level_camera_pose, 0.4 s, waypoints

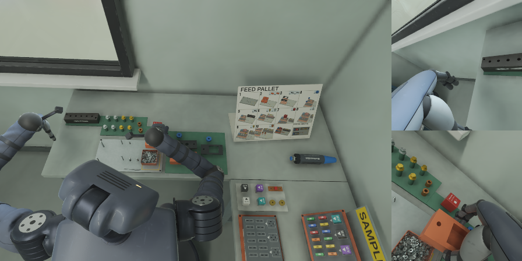R -138 957 565, 0 100 -1, 0 1 100, 50, tips 15 13 125, 24 78 125, 6 78 125, -10 43 56, -22 41 51. L -622 914 575, 0 100 0, 65 0 -76, 86, tips 15 3 124, 24 -97 125, 7 -97 125, -10 -40 66, -22 -39 59. Camera 1062, 4 84 55, 100 -5 0
R465739391500600499500501600050t500500500i500500500m500500500r500500500l500500500 L345728394500600500565500424086t500500500i500500500m500500500r500500500l500500500

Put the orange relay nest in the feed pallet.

R429739394499600499500501600035t503532493i498483497m499484496 Lt500499500
